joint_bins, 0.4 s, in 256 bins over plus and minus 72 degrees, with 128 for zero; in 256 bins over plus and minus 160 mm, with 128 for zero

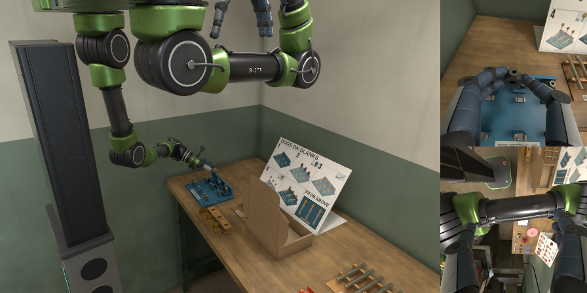R joints 0 78 130 0 112 0, 261 -219 1630, 0 0 -100, 100 0 0, 126, tips 0 -75 146, 12 74 147, -12 74 147. L joints 33 1 77 65 -83 14, 562 323 968, 81 -14 -57, -16 -99 0, 22, tips 0 20 144, 12 -18 146, -12 -21 146. Torso joints 835. Base. Camera -189 -737 1642, 55 74 -39, 80 -60 0

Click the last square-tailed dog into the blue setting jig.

128 128 128 128 128 128 255 128 128 128 128 128 128 128 128 128 131 140 103 129 132 114 15 128 128 128 128 128 128 128 128 128 128 128 128 128
